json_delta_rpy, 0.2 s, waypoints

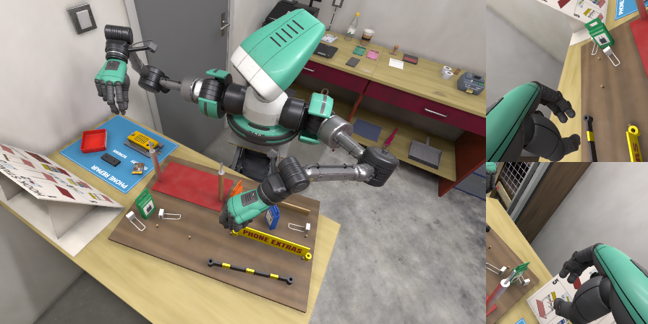R 380 -385 321, 33 11 -94, 89 31 35, 30, tips 14 25 124, 24 69 125, 6 70 125, -10 40 66, -22 39 59. L 560 56 199, 11 2 -99, -43 90 -3, 24, tips 15 -27 124, 24 -66 126, 7 -66 125, -9 -40 66, -22 -39 59. Base. Camera 869 113 808, -64 -14 -75, -30 95 8

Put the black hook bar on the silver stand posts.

{"right": {"position": {"x": 0.3, "y": 0.1, "z": 0.5}, "rotation": {"roll": 0.0, "pitch": 0.1, "yaw": -0.1}, "thumb": {"thumb_x": 0.1, "thumb_y": -0.1, "thumb_z": 0.0}, "index": {"index_x": 0.0, "index_y": -0.6, "index_z": 0.0}, "middle": {"middle_x": 0.0, "middle_y": 0.2, "middle_z": -0.7}, "ring": {"ring_x": -0.1, "ring_y": 0.0, "ring_z": -0.2}, "little": {"little_x": 0.3, "little_y": 0.1, "little_z": 0.1}}, "left": {"position": {"x": 14.5, "y": 10.3, "z": -16.3}, "rotation": {"roll": 0.2, "pitch": -1.6, "yaw": 15.0}, "thumb": {"thumb_x": 0.1, "thumb_y": 0.3, "thumb_z": 0.1}, "index": {"index_x": 0.0, "index_y": 0.1, "index_z": 0.0}, "middle": {"middle_x": 0.0, "middle_y": 0.1, "middle_z": 0.0}, "ring": {"ring_x": 0.0, "ring_y": -0.5, "ring_z": -0.5}, "little": {"little_x": 0.2, "little_y": 0.0, "little_z": -0.8}}, "base": {"forward": 0.0, "left": -0.2, "turn_left": 0.0}}
